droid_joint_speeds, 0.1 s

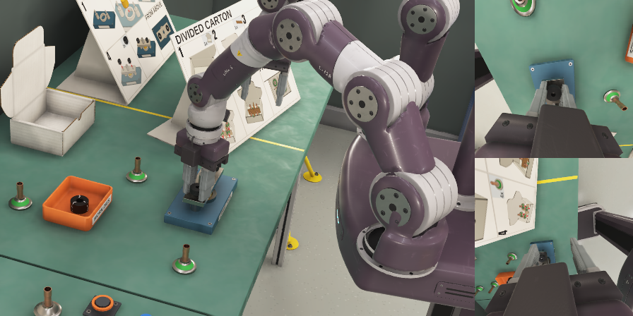R joints 20 -5 28 116 -1 41 75, 327 -285 190, -1 0 -100, -100 7 1, 64. L joints -37 36 25 81 -1 39 101, 418 -74 67, 0 1 -100, 89 -45 0, 28. Torso joints 703. Base. Camera 276 1213 948, 5 -85 -52, -98 -13 12

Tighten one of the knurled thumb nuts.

[0.00, -0.01, 0.00, 0.01, 0.00, 0.00, 0.00, 0.32, 0.01, -0.03, 0.02, 0.03, 0.05, -0.03, -1.97, 0.80, 0.000, 0.000, 0.000, 0.00]
